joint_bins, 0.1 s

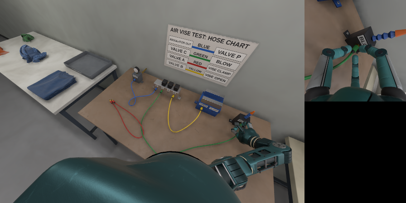R joints 45 44 50 46 -96 1, 626 -306 60, 83 1 -55, 29 -86 42, 23, tips 0 -20 153, 17 10 152, -17 10 153. Torso joints 684. Base. Camera 94 37 711, 52 30 -80, 51 -86 0

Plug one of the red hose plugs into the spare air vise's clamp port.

127 119 152 131 118 139 40 128 128 128 128 128 128 128 128 128 128 128 128 128
